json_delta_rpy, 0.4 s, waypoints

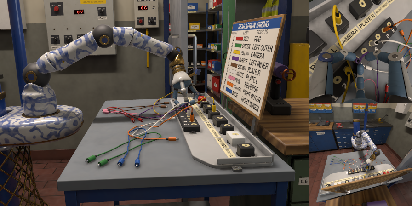R 702 -72 916, 15 -55 -82, -94 -33 4, 25, tips 0 -20 133, 18 10 132, -19 10 133. Base. Camera 518 -1267 1203, 4 97 -22, 100 -4 -3

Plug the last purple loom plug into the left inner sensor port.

{"arm": {"position": {"x": -5.7, "y": 9.7, "z": 9.9}, "thumb": {"thumb_x": 0.0, "thumb_y": 0.1, "thumb_z": -0.5}, "index": {"index_x": 0.1, "index_y": 0.0, "index_z": -0.1}, "middle": {"middle_x": 1.0, "middle_y": 0.0, "middle_z": 0.0}}, "base": {"forward": -0.1, "left": 0.0, "turn_left": 0.0}}
